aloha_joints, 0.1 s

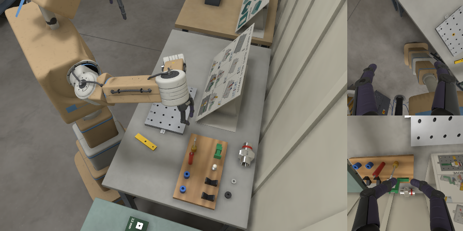R joints 120 48 -134 121 -74 -7 122, 355 -414 204, 13 -26 -96, 82 56 -4, 29, tips 0 -26 145, 0 19 144. L joints 136 27 -107 108 -83 39 -104, 347 218 396, 0 0 -100, 0 -100 0, 126, tips 0 75 146, 0 -74 147. Torso joints 666. Base. Camera -55 -905 1207, 30 46 -84, 84 -55 0
[2.365, 0.480, -1.868, 1.877, -1.457, 0.687, -1.810, 1.00, 0.000, 0.075, 0.146, 0.000, -0.074, 0.147, 2.091, 0.833, -2.333, 2.105, -1.284, -0.114, 2.132, 0.23, 0.000, -0.026, 0.145, 0.000, 0.019, 0.144, 0.666, 0.000, 0.000, 0.000]

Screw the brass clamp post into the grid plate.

[2.365, 0.479, -1.868, 1.876, -1.457, 0.688, -1.810, 1.00, 0.000, 0.075, 0.146, 0.000, -0.074, 0.147, 2.064, 0.920, -2.372, 2.087, -1.272, -0.211, 2.126, 0.33, 0.000, -0.029, 0.146, 0.000, 0.029, 0.146, 0.666, 0.000, 0.000, 0.000]
